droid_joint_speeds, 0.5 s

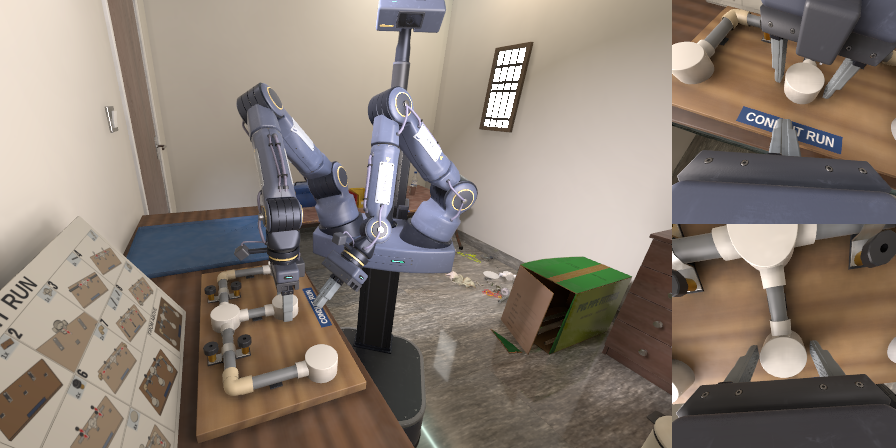R joints 10 42 17 100 -43 49 -87, 480 -192 40, 0 0 -100, -85 -53 0, 73. L joints -65 65 -35 117 -26 -31 35, 439 -117 35, 52 -49 -70, -67 -74 1, 0. Torso joints 533. Base. Camera 1032 40 478, -91 -19 -36, -22 97 4

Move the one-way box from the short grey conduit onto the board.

[0.00, 0.01, -0.01, 0.00, -0.01, -0.01, 0.01, 0.70, 0.00, 0.00, 0.00, 0.00, 0.00, 0.00, 0.00, 1.00, 0.000, 0.000, 0.000, 0.000]
